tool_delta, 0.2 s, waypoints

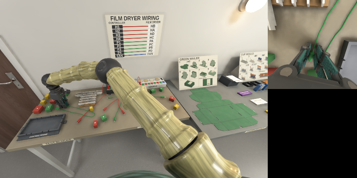R -550 589 553, -4 100 0, -7 0 -100, 20. Base. Head -17 38. Camera 610, 0 61 79, 100 0 0

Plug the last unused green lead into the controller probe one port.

R500500500500500500480 B500500500
